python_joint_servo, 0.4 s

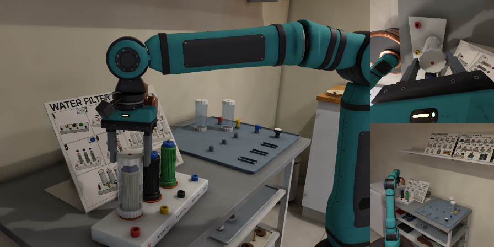R joints -44 -1 97 0 84 109, 487 409 177, 0 -1 -100, 91 42 -1, 68. Camera 10 891 461, 54 -79 -28, -82 -57 4
arm.servo_j([-0.765, -0.010, 1.685, -0.001, 1.471, 1.901])
arm.gripper.move(0.068)

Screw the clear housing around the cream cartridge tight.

arm.servo_j([-0.764, -0.011, 1.686, -0.001, 1.469, 0.993])
